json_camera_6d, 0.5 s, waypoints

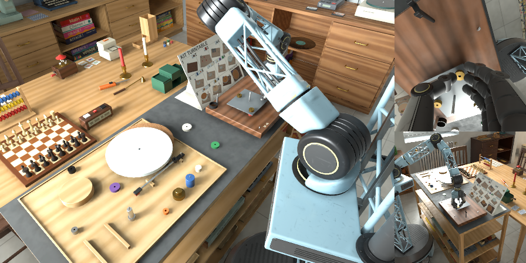R 342 -190 1381, -3 75 66, 37 62 -69, 15, tips 0 -20 176, 30 16 178, 0 18 179, -30 17 179. Base. Camera 1709, -1 -74 -67
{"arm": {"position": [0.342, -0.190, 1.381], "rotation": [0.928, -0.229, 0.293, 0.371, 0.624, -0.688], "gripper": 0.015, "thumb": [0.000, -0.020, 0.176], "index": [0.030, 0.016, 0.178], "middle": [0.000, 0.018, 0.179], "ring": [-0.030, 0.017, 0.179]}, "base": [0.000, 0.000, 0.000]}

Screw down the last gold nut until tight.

{"arm": {"position": [0.342, -0.196, 1.375], "rotation": [0.695, -0.466, 0.548, 0.719, 0.472, -0.510], "gripper": 0.011, "thumb": [0.000, -0.018, 0.176], "index": [0.030, 0.016, 0.178], "middle": [0.000, 0.017, 0.177], "ring": [-0.030, 0.017, 0.178]}, "base": [0.000, 0.000, 0.000]}
